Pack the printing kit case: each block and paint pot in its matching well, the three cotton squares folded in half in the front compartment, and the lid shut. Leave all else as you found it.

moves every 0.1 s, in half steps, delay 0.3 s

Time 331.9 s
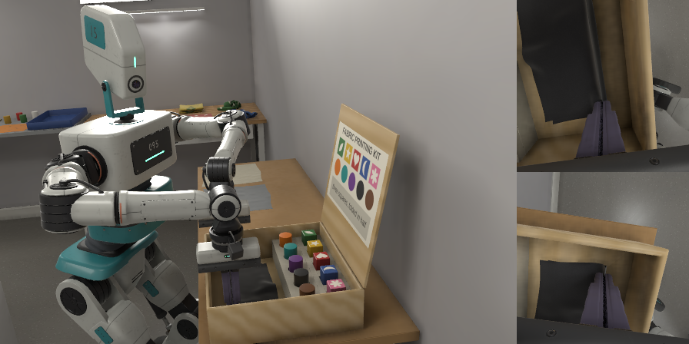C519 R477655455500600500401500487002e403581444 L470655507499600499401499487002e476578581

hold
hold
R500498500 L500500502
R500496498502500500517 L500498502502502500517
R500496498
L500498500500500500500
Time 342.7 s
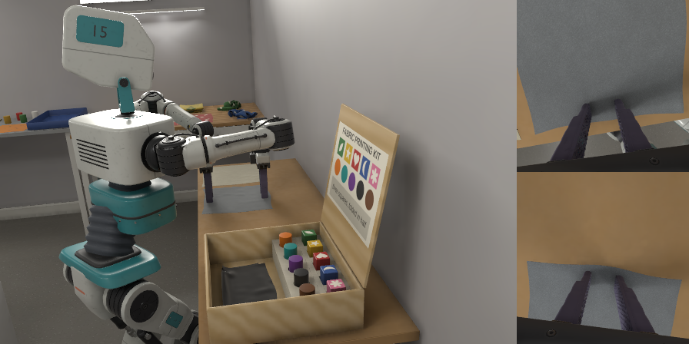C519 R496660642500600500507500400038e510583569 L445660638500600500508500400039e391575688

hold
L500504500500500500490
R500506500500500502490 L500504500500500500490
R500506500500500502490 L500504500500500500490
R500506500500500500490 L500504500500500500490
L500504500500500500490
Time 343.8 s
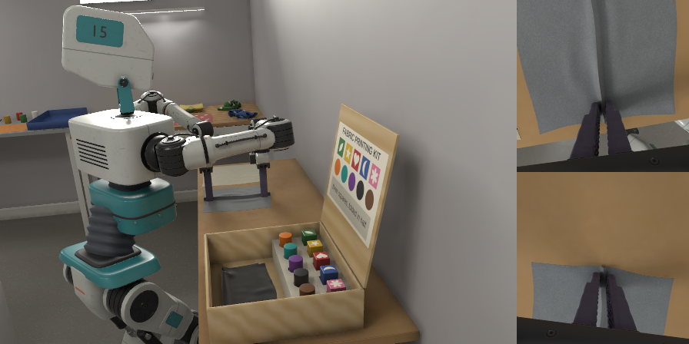C519 R496660642501600500507500400011e510583569 L445660638500600500508500400011e391575688

L500504500
hold
hold
hold
L500506500
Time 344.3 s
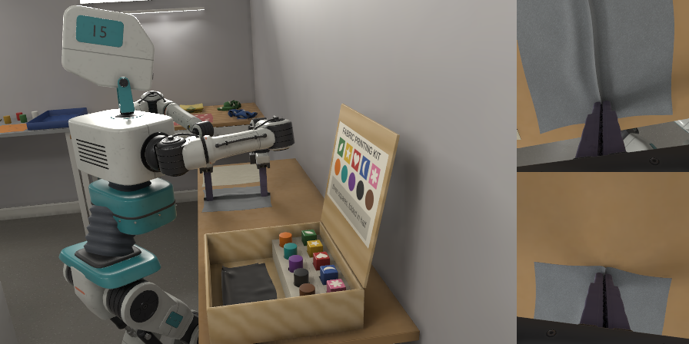C519 R496660642500600501507500400002e510583569 L445660638500600500508500400002e391575688

hold
hold
hold
hold
hold
hold
hold
L500504500
hold
L500506500
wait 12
L500504500
hold
L500506500
hold
hold
hold
hold
hold
hold
hold
hold
R500498498 L500496500
R500488498 L500486500
R502476500 L500474500
R500466500 L498468500
R500462500 L498464502
R500458502 L500458500
R502452500 L500452500
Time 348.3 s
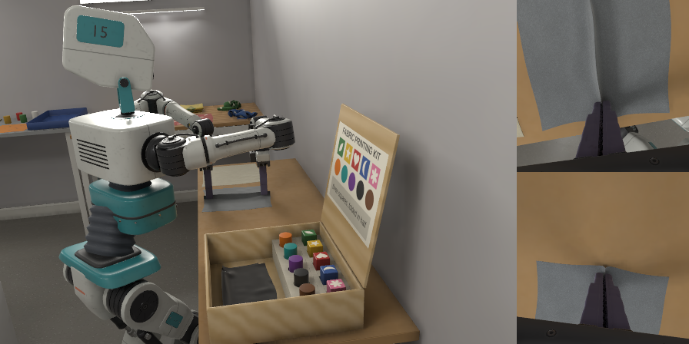C519 R496658642500600500507500400002e510582569 L445657638500600500508500400002e391573688

R502446500 L500446500
R500444500 L500444500
R500444500498498500500 L500444500
R500444500 L498444500
R500442502 L498442500
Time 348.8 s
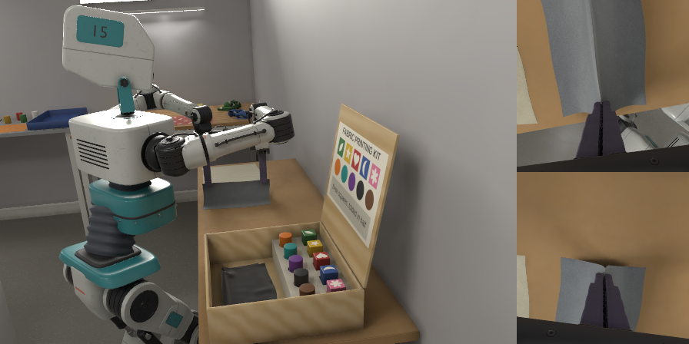C519 R497643642500600501507501400002e509575568 L445643638500600500508500400002e388566687

R502442500 L500442500
R500444498 L500444500
R500444496500502500500 L498446498500502502500
R501444494 L498444496
R501446494500502500500 L498446496500502500500
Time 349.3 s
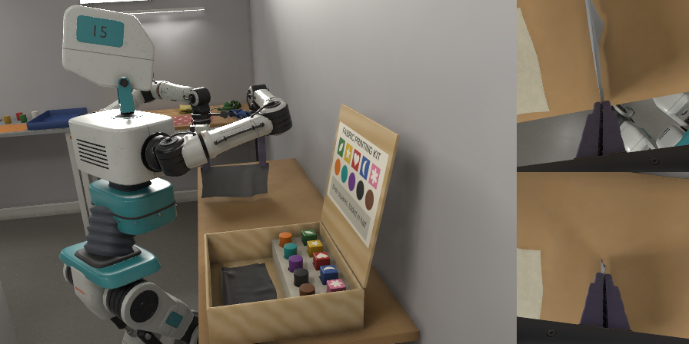C519 R496629642500600500508500400002e508570569 L445629638500600500508500400002e387560686

R499448494500502500500 L498448498500502500500
R499454492500502500500 L498452498500502500500
R501458492500502500500 L498458496500502500500
R501464494500502500500e492478497 L498464496500502500500
R500468496498502500500e488470497 L498470498500502502500
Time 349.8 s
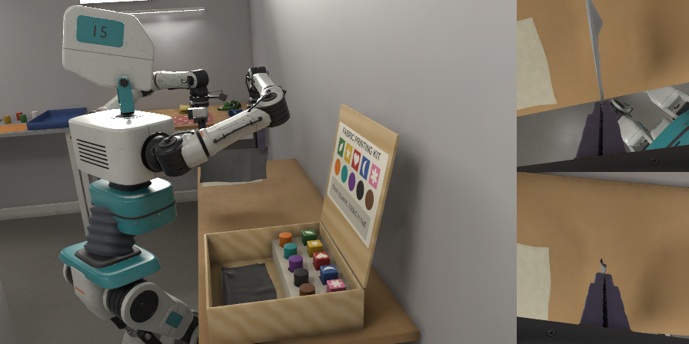C519 R496612641500600500506500400002e506562568 L444612638500600500506500400002e385553683

R501476494498502500500e488472495 L498476500
R500482496e493480493 L498482500500502500500
R500490498 L498490498
hold
R502500500
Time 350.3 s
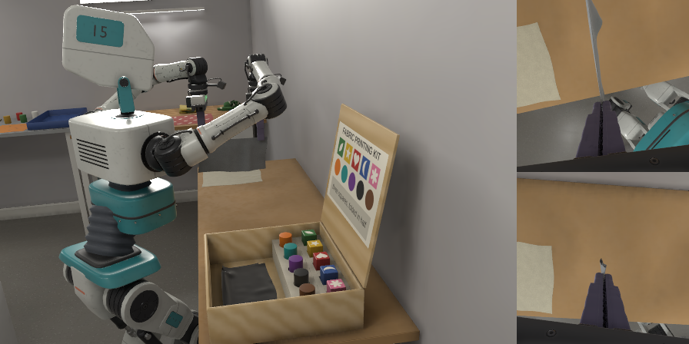C519 R496604639500600500505500400002e504556567 L444604637500600500505500400002e385550681

hold
hold
hold
hold
B500500496
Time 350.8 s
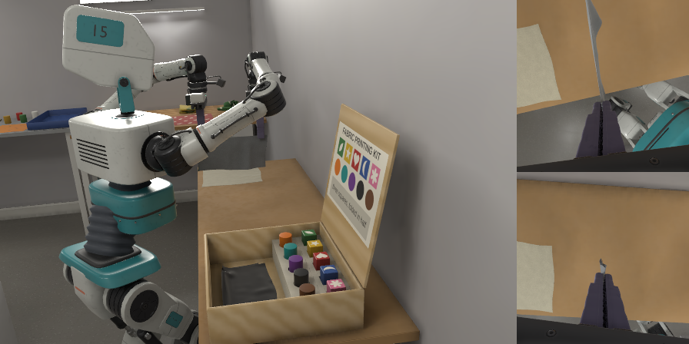C519 R496602639499600499505500400002e503555567 L444602637500600500504500400002e385549681

B500500488
L500500500 B500500480
R502500498 B500500472
B500500464
L500500498 B500500457
R502500498 B500500450
B500500444
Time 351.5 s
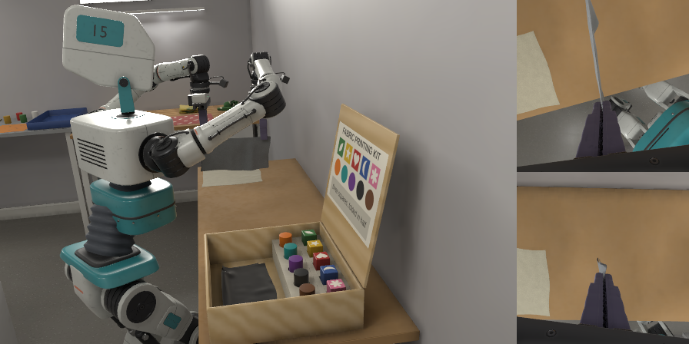C519 R499602632499600499499499400002e503555560 L447602633500600500498500400002e391549681

R500500498500502498500 B500500439
B500500434
R502500498500500500500 B500500429
B500500425
B500500422
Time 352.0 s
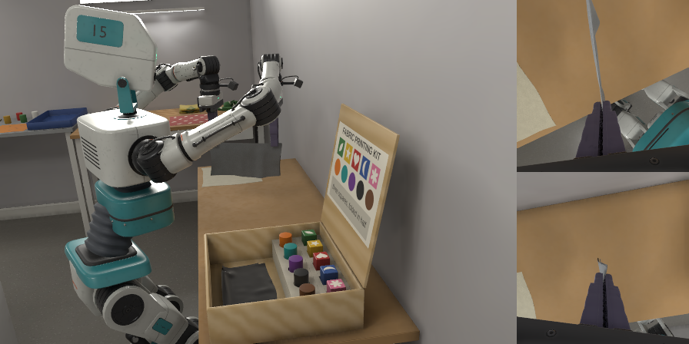C519 R508603608500600500478500402002e497555536 L458602619500600500478500402002e412549677

B500500421
B500500420
L500500500 B500500419
B500500420
B500500421
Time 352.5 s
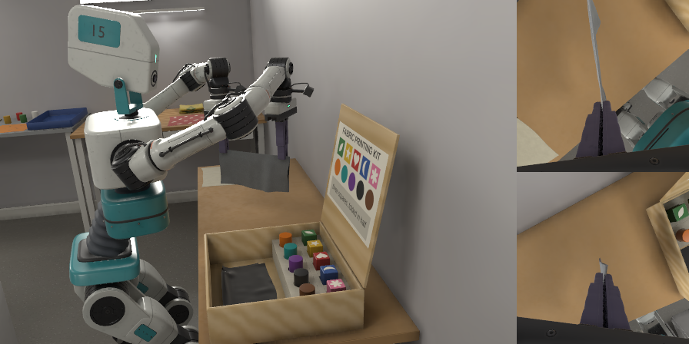C519 R512603566499600500448500414002e476555499 L467602593500600500448500414002e445549661

B500500423
B500500427
B500500431
B500500435
B500500440
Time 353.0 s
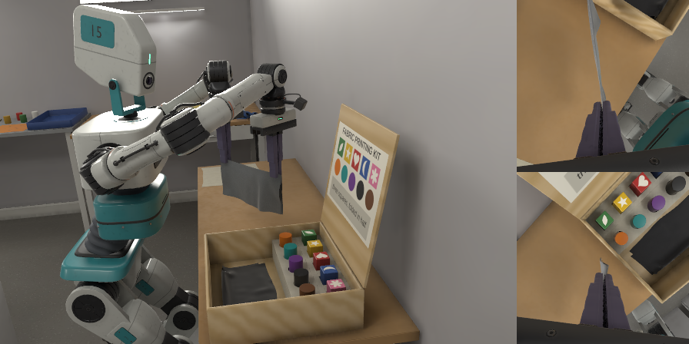C519 R504603531500600500427500432002e454555479 L469602569500600500427500432002e464549643

B500500446
R500500502 B500500453
L500500502 B500500460
B500500467
R502500500 B500500475
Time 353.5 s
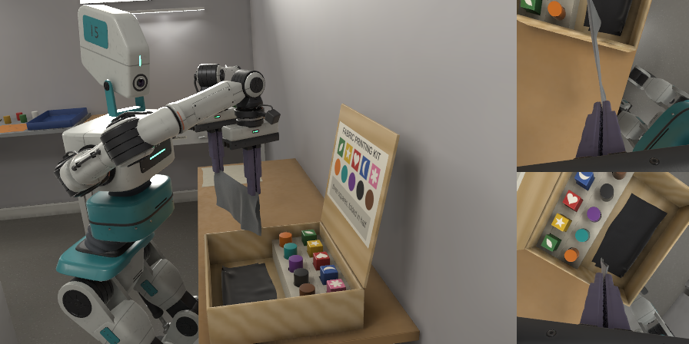C519 R488603501500600500412500453002e424555463 L464602547500600500412500453002e479549618

L500500502 B500500483
R502500502 B500500491
hold
hold
hold
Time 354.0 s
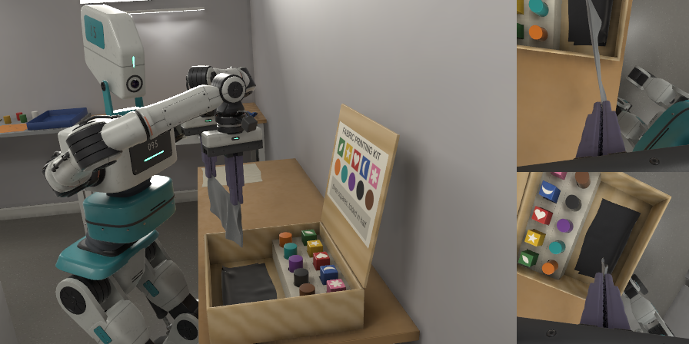C519 R480603491500600500407500462002e415555460 L461602540500600500407500462002e482549610

hold
R500500500
hold
L500500500
R502500496500502500500 L504500496500502500500
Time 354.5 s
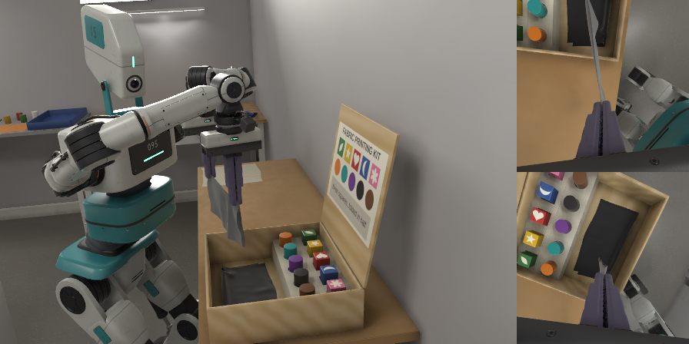C519 R480603491500600500407500462002e415555460 L460602539500600500407500463002e482549610

R505500490500504500500 L511500493500504500500
R508500483500506500500 L517500488500506500500
R508500479500508500500 L524500484500508500500
R511500473500510500500 L528500481500510500500
R513500469498510500500 L530500477500510500500
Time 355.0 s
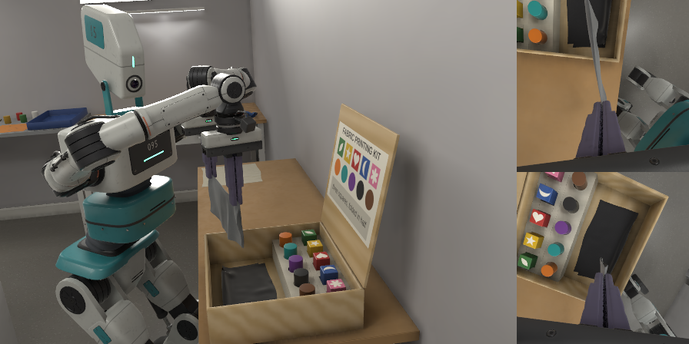C519 R480603490500600500407500464002e415555460 L462602539500600500407500464002e482550609

R514502463498512500500 L533502471500512500500
R512502459500512498500 L534502465500512500500
R513500455500512498500 L532500461500512500500
R511500455498512500500 L530500461498512498500
R510502457498510500500 L528502461498510498500
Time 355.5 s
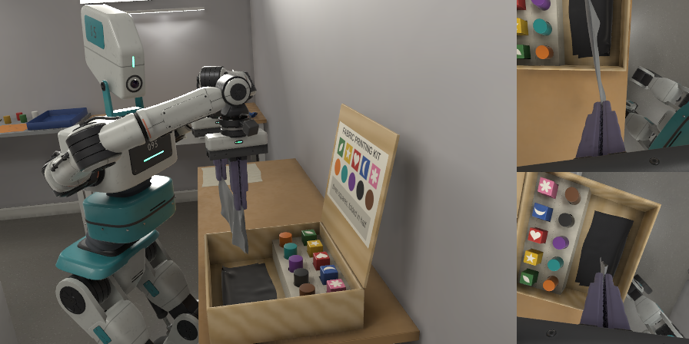C519 R484603483499600500404499473002e415556460 L469603533499600500404499473002e482552604

R508502457498508500500 L524502460500508498500
R504504456500508500500 L520504460500508500500
R504506460500506500500 L516508461
R504508464498504500500 L513508467498504498500
R503508470498504500500 L509508473498504498500
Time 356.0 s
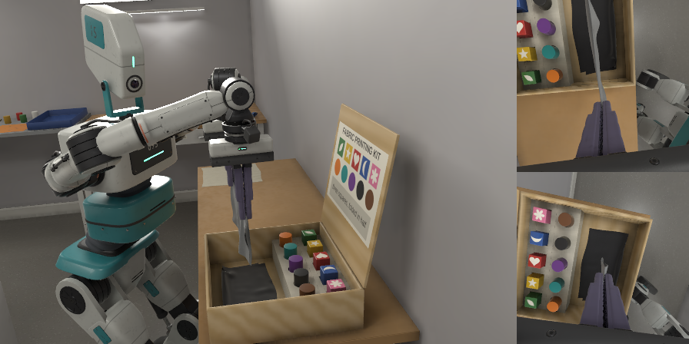C519 R486603470500600500402500483002e416557459 L477603522499600500402500483002e479554594

R502506476 L506506479
R502506482 L506506482500502500500
R501504490 L503504488
hold
hold
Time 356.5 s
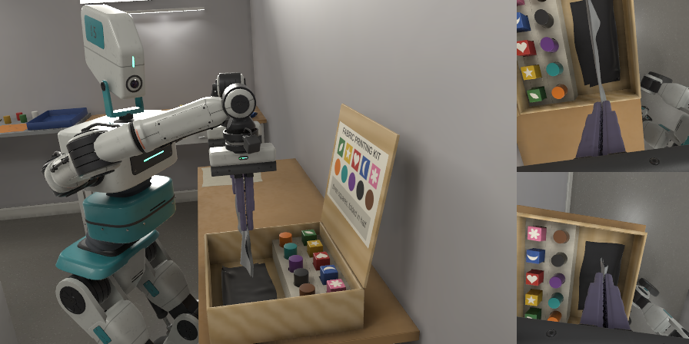C519 R487605461500600500401500487002e416559458 L481605513500600500401500487002e474557585

R500500500500502500500
hold
hold
hold
R504508498 L502508498
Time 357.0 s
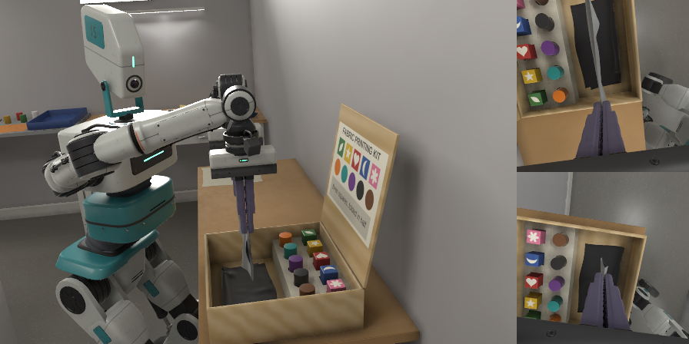C519 R487605460500600500401500487002e415559458 L481605512500600500401500487002e474557584

R508516497 L506516497
R511522493 L511522495
R513526493 L513526495
R515530493 L515528495
R517530496 L517530496
R521528496 L518530498
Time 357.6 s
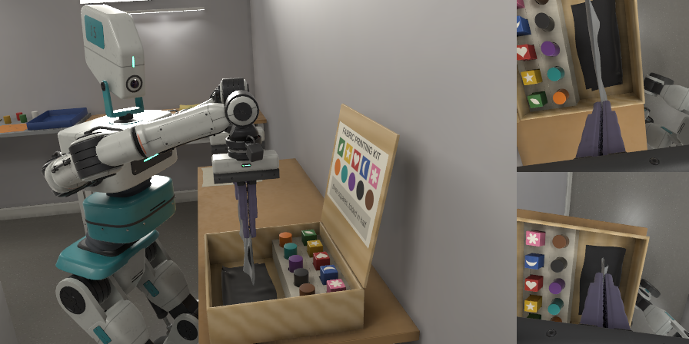C519 R489609459500600500401500488002e417561458 L483609511499600500401499487002e474559583

R520528498 L520528498
R524528498 L524526498
R528526499 L528526499
R528526499 L528526501
R528524499 L526526503
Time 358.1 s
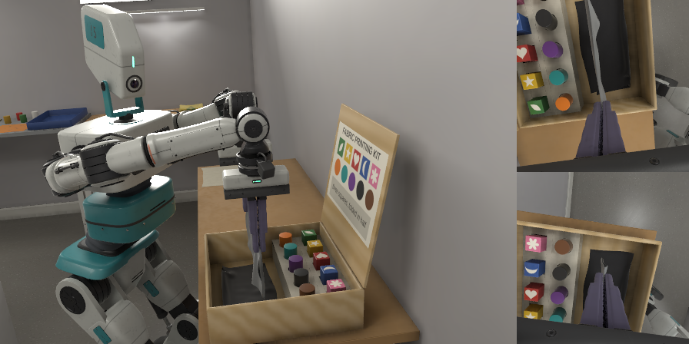C519 R494616458499600500401500488002e420564460 L487616510499600500401499487002e476563583

R522526500 L522526500
R514526499498500498500 L516528500
R506530499 L506530501
R498530498 L498530502
R486526499 L486526499
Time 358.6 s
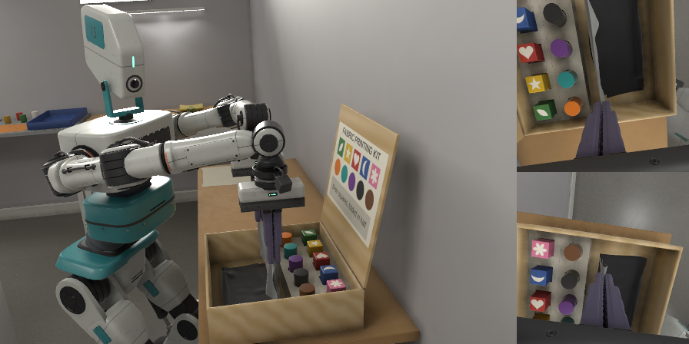C519 R501624458500600500401500488002e428569465 L495625510499600500401499487002e477568582

R474520495 L474520497
R468518495 L468516497
R468518495 L468518497
R470522495 L472520497
R472524495 L474522497
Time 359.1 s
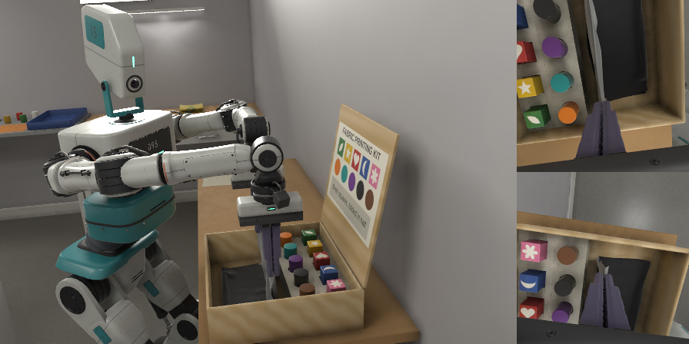C519 R499631458500600500401500488002e424571460 L492631509500600500401500487002e479570583

R474524497 L474524497
R476524498 L474526497
R476524496 L474524497
R476524496 L476524498
R476526498 L476526498
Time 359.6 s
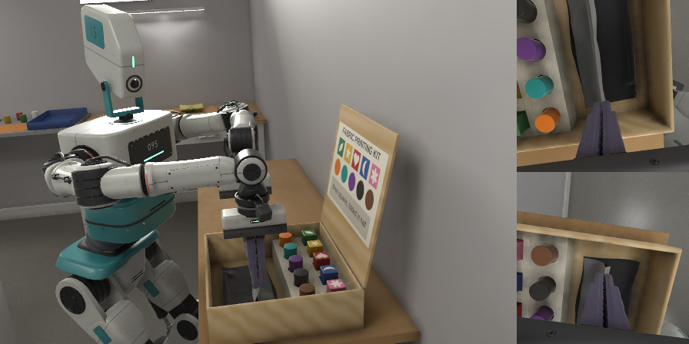C519 R491637457501600499401500488002e415573453 L484637508500600500401500487002e479572584

R476526498 L476526498
R476526496e481504488 L478526498
R478526496e483502490 L478526498
R478526498 L478528498
R478528498 L478528498
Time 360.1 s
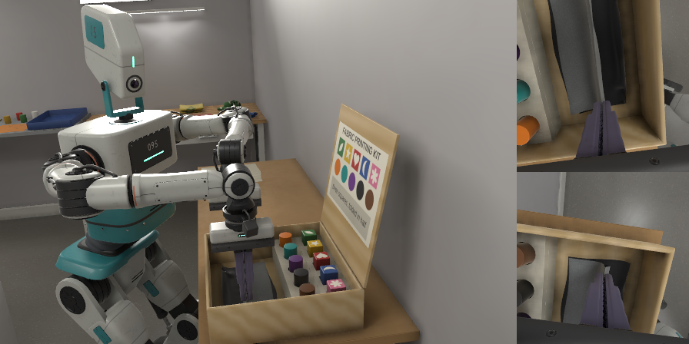C519 R483645456500600499401500488002e408576448 L477645507500600500401500487002e480576583

R478526496 L478524498
R480522496 L480522498
R484518498 L484520498
R488514499 L488514499
R494508499 L494506499
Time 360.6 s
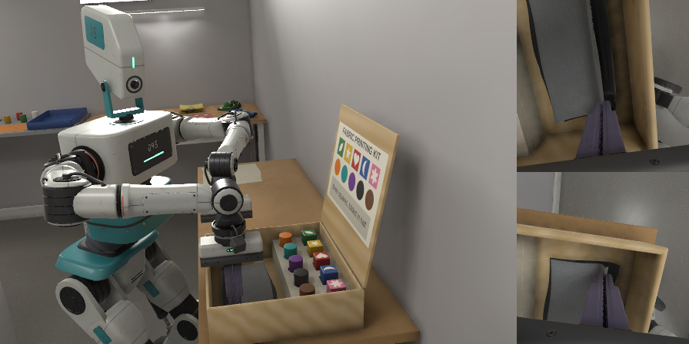C519 R478652455500600500401500488002e404578446 L471651507500600500401500487002e479579582

L498502500
hold
hold
R500498498 L500496500
R500496498502500500517 L500494500500500500517
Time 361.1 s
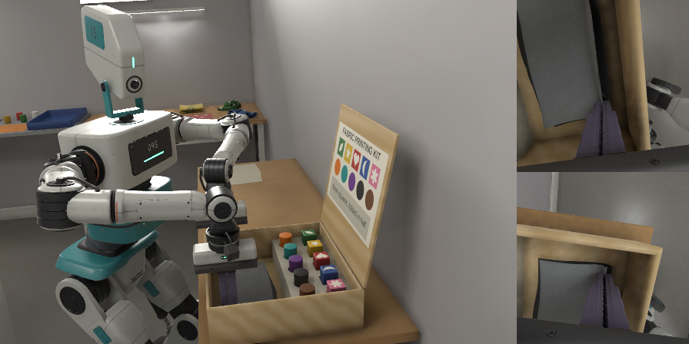C519 R475655455500600500401500488002e401579444 L469655506500600500401500487002e479580581

R500496500
R500498500
hold
hold
hold
L500498500
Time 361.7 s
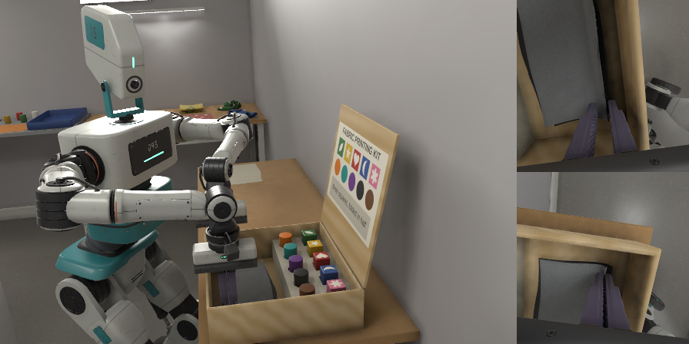C519 R475654455500600501401500488002e401579444 L469654506500600500401500487019e479580581

R500494500 L500494500
R500488500 L500488500
R500482500 L500482500
R500478500 L500478500
R500472500 L500474500
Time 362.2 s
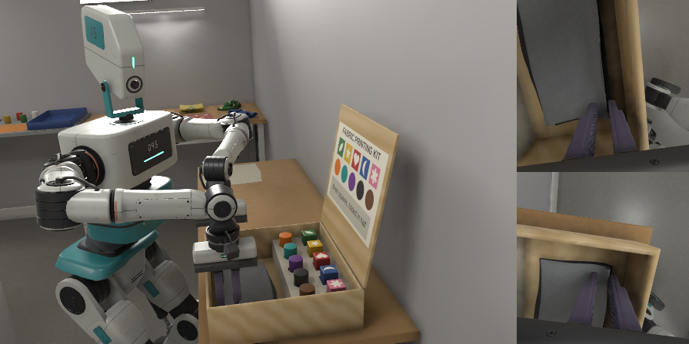C519 R475653455500600500401500488019e401579444 L469652506500600500401500487019e479579581

R500468500 L500468500
R500464500 L500462500
R500462500 L500462500
R500474500 L500476500
hold
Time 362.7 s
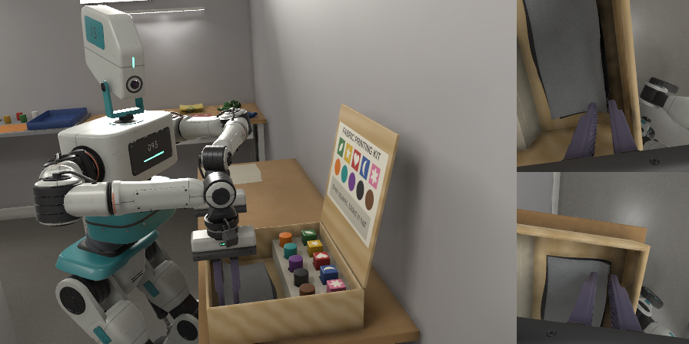C519 R475645455500600501401500488019e401576445 L469644506500600500401500487019e478575581

hold
hold
R500488500 L500488500
R500474500 L500474500
R502464502 L500464500
R502462502500500500519 L502460500500500498519
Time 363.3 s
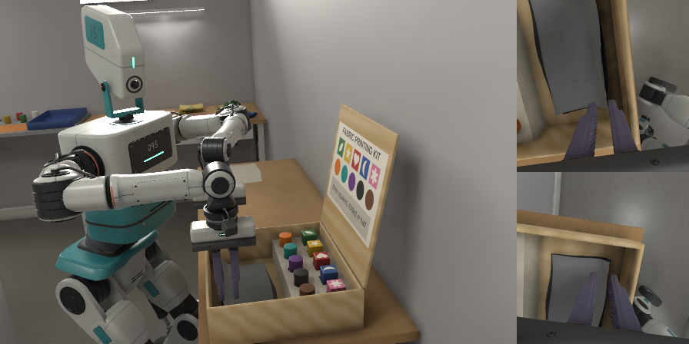C519 R475641455500600500401500488019e401575445 L469641506500600500401500487019e478574581

R502460500 L502460500
R502462500 L502462500
R502470504 L502470504
R503478512 L501478510
R503482526500498502500 L499482526502498500500
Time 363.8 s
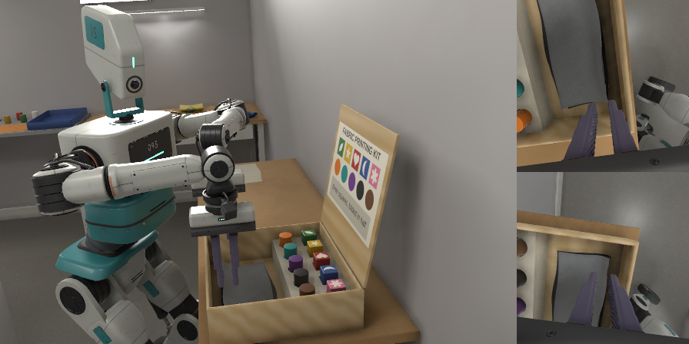C519 R476632455500600500401500488020e401571446 L469632506501600500401500487019e477569581

R502482540500496502500 L496484540502496500500
R503484553500496500500 L495486552500496500500
R502488561500494500500e511482509 L492488558500496502500e527482555
R502492564500494500500 L492490559500494502500
R502494562500496500500 L492494561502494500500
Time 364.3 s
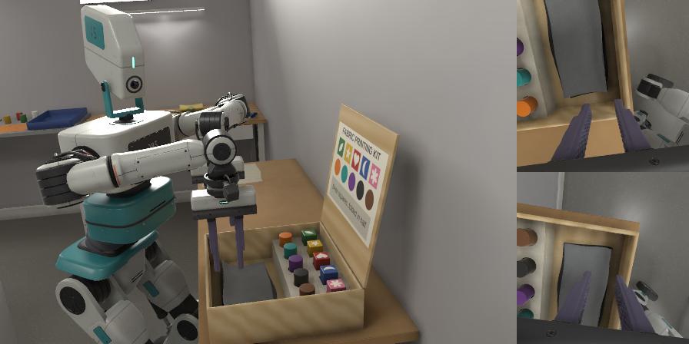C519 R476626460500600500401500486038e403569448 L469626512501600500401501486038e479565586

R502496559500496500500 L494496558502496500500
R501498552500496500500 L495498552502496500500
R501500546502496500500 L494498544
R500500536 L495500534500498500500
R500500520500498500500 L498500520
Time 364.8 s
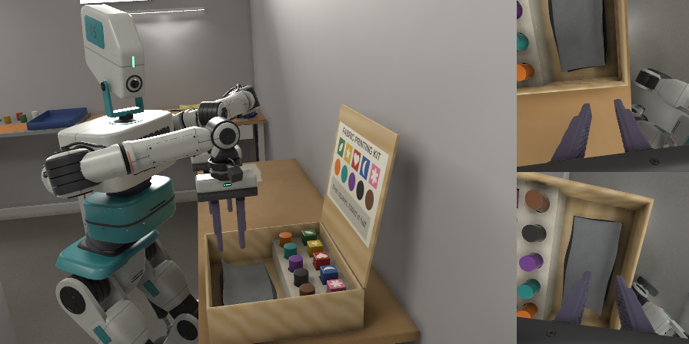C519 R477623479500600499402500481038e408565451 L467623529501600500402500481038e486561603

L499500506502498502500
hold
hold
hold
B500500503
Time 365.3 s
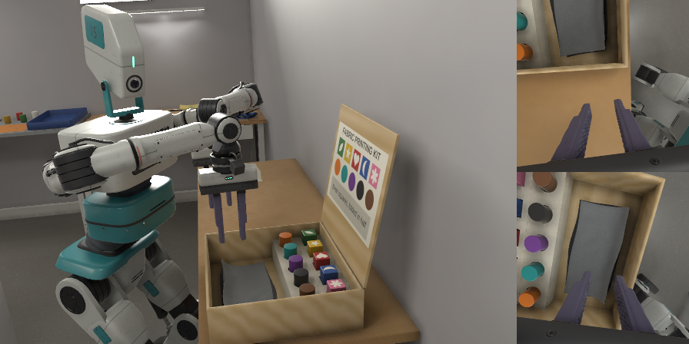C519 R477623485500600500402500479038e410564452 L466623536500600500402500479038e487561608

B500500509
B500500516
B500500523
L500500502 B500500529
R502500502 B500500535
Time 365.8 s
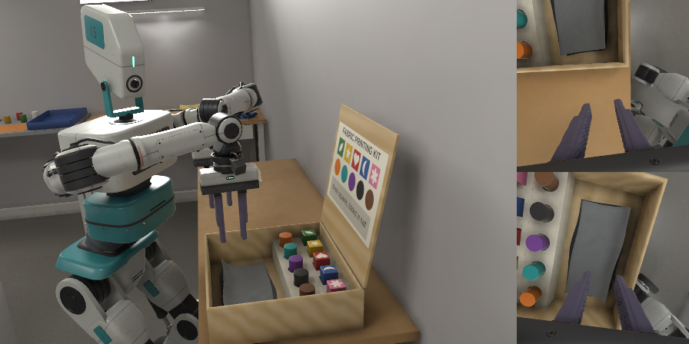C519 R479623487500600500403500478038e413564453 L467623537500600501403500477038e486561610

B500500541
B500500546
B500500551
B500500556
B500500561
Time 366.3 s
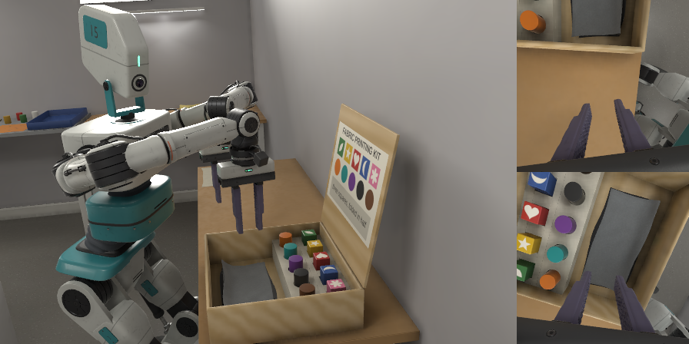C519 R488623499500600500406500467038e426564457 L471623547500600500406500466038e482561621

L502500502 B500500566
B500500570
R500500502 B500500573
B500500575
B500500578
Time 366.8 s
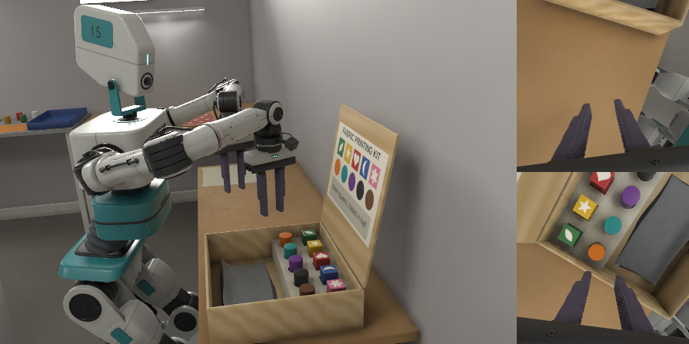C519 R503623524500600500416500446038e452564470 L475623567500600500416500446038e470561642

B500500580
B500500581
B500500582
B500500583
B500500583
